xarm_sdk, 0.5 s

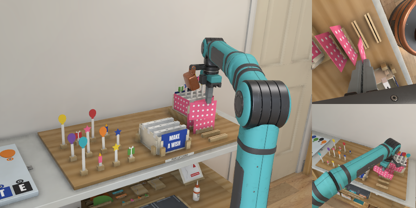R 406 -447 186, 0 0 -100, -79 62 0, 1. Base. Camera -136 785 654, 51 -78 -35, -83 -56 4
arm.set_servo_cartesian([406.5, -447.2, 185.9, 180.0, -0.3, -128.0])
arm.set_gripper_position(5)
base.move(0.0, 0.0, 0.0)

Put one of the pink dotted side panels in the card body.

arm.set_servo_cartesian([465.3, -327.6, 212.1, 179.8, -0.1, -163.8])
arm.set_gripper_position(0)
base.move(0.1, 0.1, 0.0)
